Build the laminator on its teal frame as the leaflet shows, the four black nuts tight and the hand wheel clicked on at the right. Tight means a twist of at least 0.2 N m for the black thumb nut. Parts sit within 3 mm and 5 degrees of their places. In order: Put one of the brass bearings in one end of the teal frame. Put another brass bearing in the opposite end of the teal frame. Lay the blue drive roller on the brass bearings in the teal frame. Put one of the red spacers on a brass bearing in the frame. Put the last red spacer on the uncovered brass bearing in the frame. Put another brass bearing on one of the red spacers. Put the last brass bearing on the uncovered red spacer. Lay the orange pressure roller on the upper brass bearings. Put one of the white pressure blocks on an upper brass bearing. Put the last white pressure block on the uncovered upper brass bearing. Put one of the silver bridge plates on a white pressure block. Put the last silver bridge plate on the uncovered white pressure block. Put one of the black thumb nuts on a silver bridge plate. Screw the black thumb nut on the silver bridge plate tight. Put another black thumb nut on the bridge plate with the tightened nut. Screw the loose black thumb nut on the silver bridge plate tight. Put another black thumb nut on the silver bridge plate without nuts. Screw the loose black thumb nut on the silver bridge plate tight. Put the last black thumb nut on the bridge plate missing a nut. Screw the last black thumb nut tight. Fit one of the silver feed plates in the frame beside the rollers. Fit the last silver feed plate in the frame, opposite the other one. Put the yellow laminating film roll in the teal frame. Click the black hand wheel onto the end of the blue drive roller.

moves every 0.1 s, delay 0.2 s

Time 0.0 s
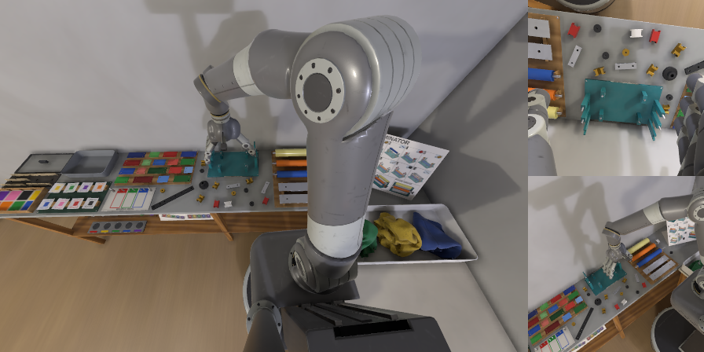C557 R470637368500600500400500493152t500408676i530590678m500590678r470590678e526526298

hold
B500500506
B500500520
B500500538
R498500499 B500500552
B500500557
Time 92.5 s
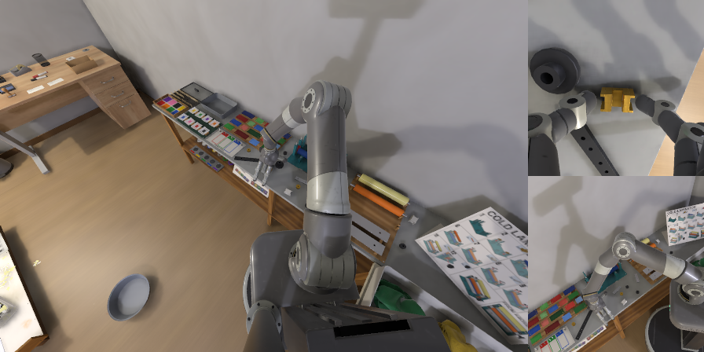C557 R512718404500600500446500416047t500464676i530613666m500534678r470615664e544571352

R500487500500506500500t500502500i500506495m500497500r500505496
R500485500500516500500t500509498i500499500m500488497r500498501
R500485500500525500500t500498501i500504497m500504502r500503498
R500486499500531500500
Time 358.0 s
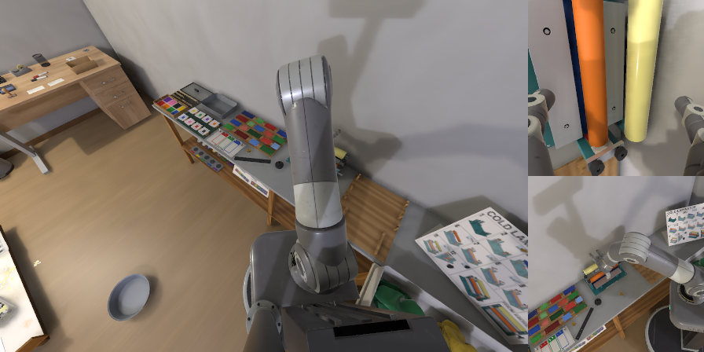C557 R580687415537582543561443555138t500418677i530624657m500579679r470622659e519552336

R460510493512525509500t500507500m500489500
R460509494512525508500t500506500m500488500
R459510494513526508500t500506500m500488500
R457511493514526509500t500507500m500488500e432540474
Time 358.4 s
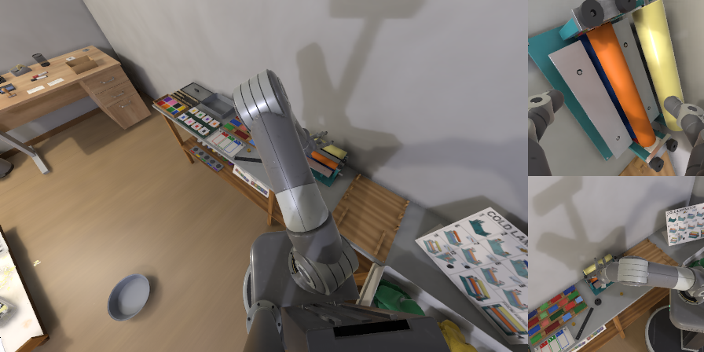C557 R563691413542580543583447517117t500426676i530624657m500566678r470622659e495560332

R458511493514526509500t500508500m500488500e434546468
R460511493515525508500t500509499m500488500e436555462
R459511494515524508500t500509500m500488500
R459510494515524508500t500509500m500488500
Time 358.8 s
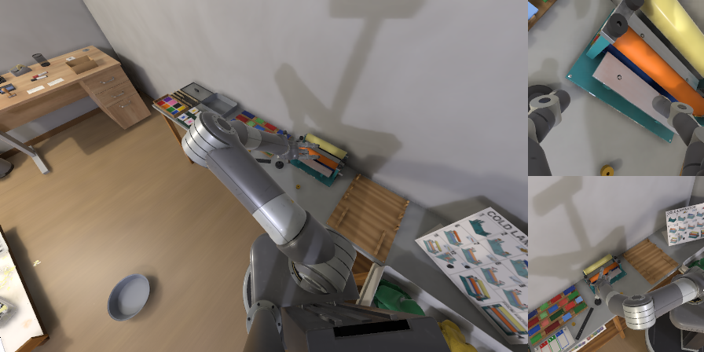C557 R545695410548577542587461471093t500435676i530624657m500551678r470622659e466580318

R460510494516523508500t500510500m500488500
R460511494516523508500t500510500m500488500
R463511495516522508500t500509500m500489500
R469512496515520507500t500511500m500495500
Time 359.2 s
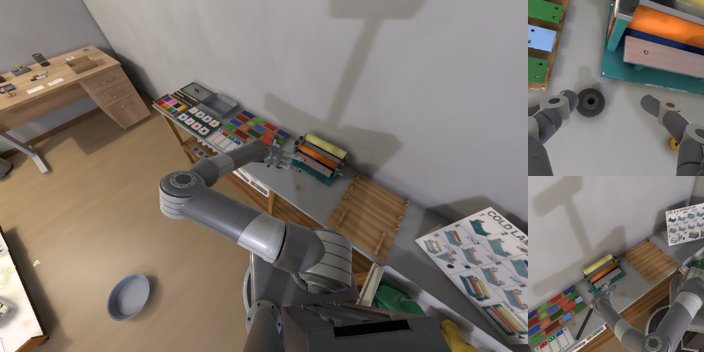C557 R527699407554573542573483434068t500445676i530624657m500537678r470622659e448609298

R484513500509513505500t500512500m500496500
R499513505504506502500t500512500
R504509505t500512500
Rt500502499m500496499r500502498
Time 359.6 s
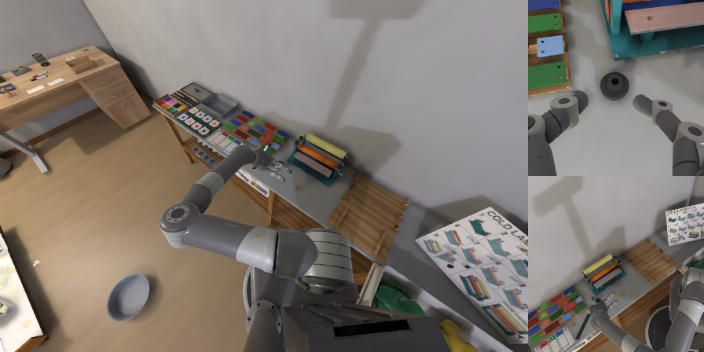C557 R519705407558571541558500418049t500458676i530624657m500530678r470622659e446626291

Rt500509498i500496504m500485496r500499500
Rt500505500i500501500m500501500r500503497
Rt500508499i500497502m500493498r500502498
Rt500502501i500501499m500508502r500505496
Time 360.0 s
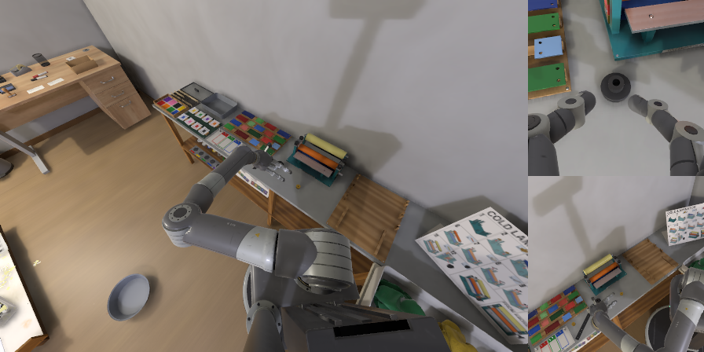C557 R519706408558571541558500419032t500466675i530624658m500522676r470619662e446626291

R503503501i500503497r500505496
R507508505i500503497
R512513508i500505496r500503497
R514516510
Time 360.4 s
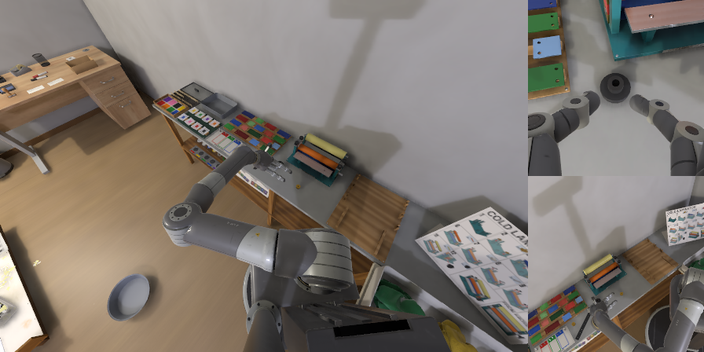C557 R520707409558571541558500418037t500468676i530621660m500529678r470623658e447627293

R514516510
R511514508i500503497
R509511506
R505507504
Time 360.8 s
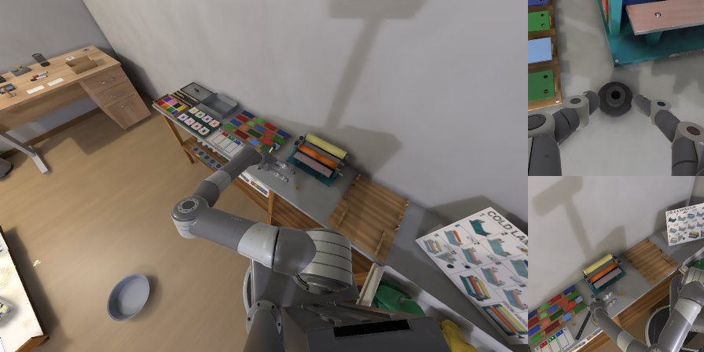C557 R526714412558571541558499418038t500468676i530624658m500529678r470624657e449631299

R504503502i500503497
hold
R500500500
hold
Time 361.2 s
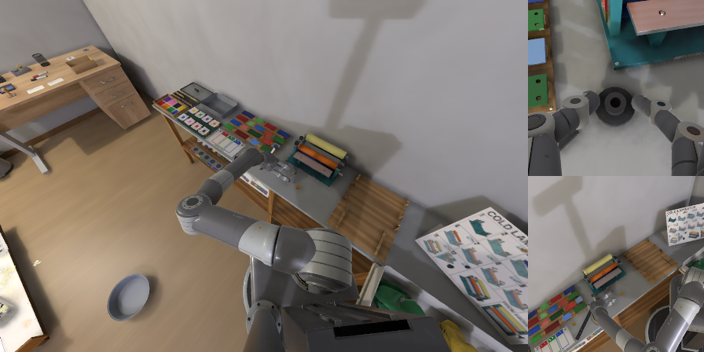C557 R528716414558571541558500419038t500468676i530622659m500529678r470625657e450632301

hold
Rt500508500i500502498m500493500
Rt500513500m500488500
Rt500503499m500498499
Rt500508497i500501499m500488496r500497503
Rt500514494i500498502m500477490r500493506
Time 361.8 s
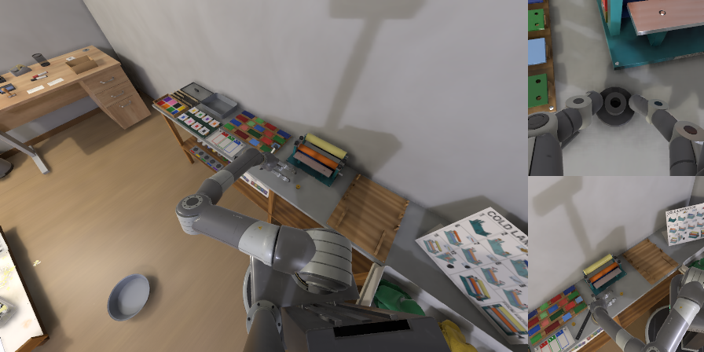C557 R528716414558571541558500419026t500475676i530621660m500524679r470625657e450632301

Rt500516494i500494505m500476491r500493506
R500498500t500509497i500491507m500488496r500492506
R500493500i500491507m500491497r500492506
R502487498499499500500i500493505r500492506
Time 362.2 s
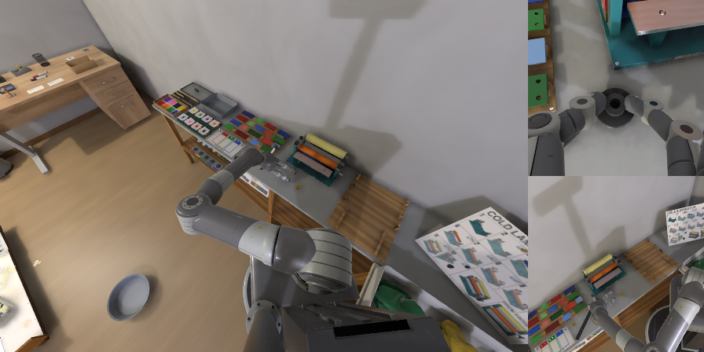C557 R528716414558571541558500419019t500477675i530617663m500519676r470618662e450632301

R504481495496497498500m500490497r500492505
R509480488490493495500m500488496r500492505
R518485476480486492500t500511496m500484494r500492504
R525491467473480490500t500513495i500501499m500481493r500492504
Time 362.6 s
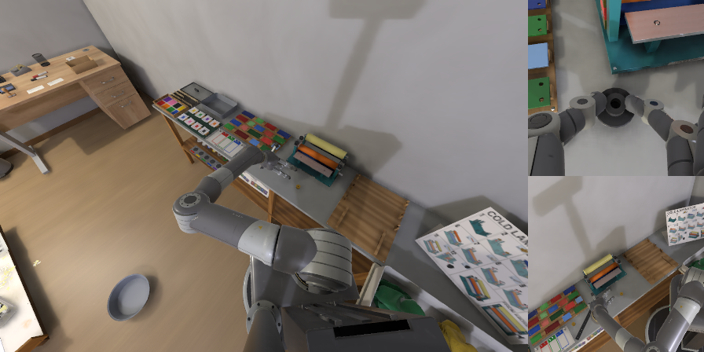C557 R529710412558571540561494421020t500477675i530607671m500520677r470608670e449623301

R528495463469477489500t500515494m500479491r500493503
R529497461467476489500t500518493m500476490r500493503
R529498461466475491500t500520492m500473488
R529498460466475492500
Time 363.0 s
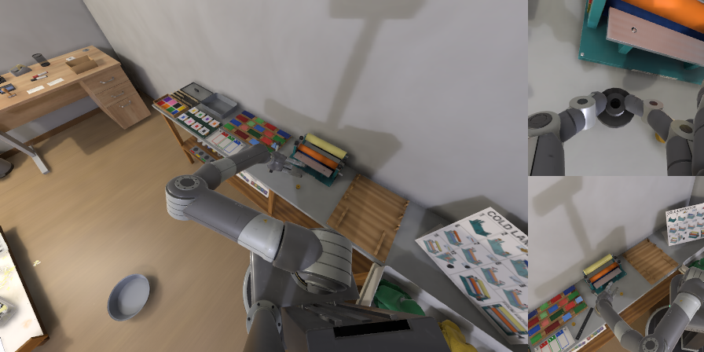C557 R540706397558577527578457454019t500477675i530604673m500519676r470599674e452602307

R530498460467474494500
R529498460466474496500
R529498461466474497500
R530498461466474498500
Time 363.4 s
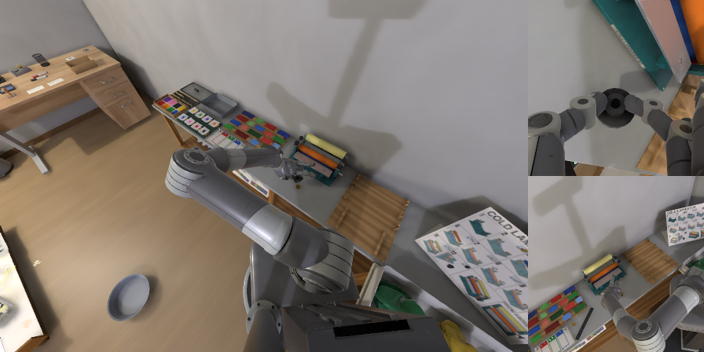C557 R553706378559580510579440515018t500478675i530603673m500519676r470595676e462585316

R530498460466474500500
R529499461467475502500
R527499463468476503500
R523502468472480503500
